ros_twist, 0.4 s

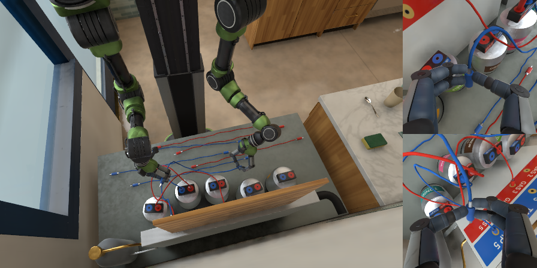R 430 -125 326, 34 44 -83, 30 79 54, 6, tips 0 -11 127, 12 12 130, -12 13 131. L 399 218 218, 61 -43 -66, -70 -68 -21, 7, tips 0 11 127, 12 -12 130, -12 -13 130. Base. Camera 717 23 1250, -46 4 -89, 14 99 -3

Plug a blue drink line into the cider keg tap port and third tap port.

right_twist: {linear: {x: 0.091, y: 0.263, z: 0.013}, angular: {x: 0.07, y: -0.06, z: 0.57}}
right_gripper: {position: 0.000}
right_thumb: {thumb_x: 0.000, thumb_y: 0.000, thumb_z: 0.000}
right_index: {index_x: 0.000, index_y: 0.000, index_z: 0.000}
right_middle: {middle_x: 0.000, middle_y: 0.000, middle_z: 0.000}
left_twist: {linear: {x: 0.122, y: 0.035, z: 0.066}, angular: {x: -0.49, y: -0.46, z: 0.31}}
left_gripper: {position: 0.000}
left_thumb: {thumb_x: 0.000, thumb_y: 0.000, thumb_z: 0.000}
left_index: {index_x: 0.000, index_y: 0.000, index_z: 0.000}
left_middle: {middle_x: 0.000, middle_y: 0.000, middle_z: 0.000}
cmd_vel: {linear: {x: 0.000, y: 0.000}, angular: {z: 0.000}}
